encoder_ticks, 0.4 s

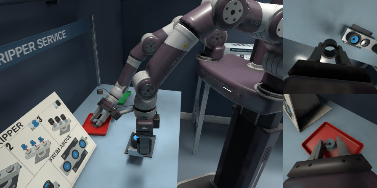R joints 16 75 30 49 117 36 30, 650 -234 26, 71 34 -62, 43 -90 -1, 44. L joints -6 41 24 77 0 39 166, 519 140 172, 0 0 -100, -33 -94 1, 48. Torso joints 866. Base. Camera 683 602 638, -27 -83 -49, -95 31 0
2227,2905,2385,2610,3377,2455,2387,44,1981,2513,2318,2920,2053,2488,3941,48,866,0,0,2048

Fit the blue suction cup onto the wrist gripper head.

2231,2821,2415,2667,3381,2457,2381,44,1981,2513,2318,2921,2053,2488,3941,38,866,0,0,2048
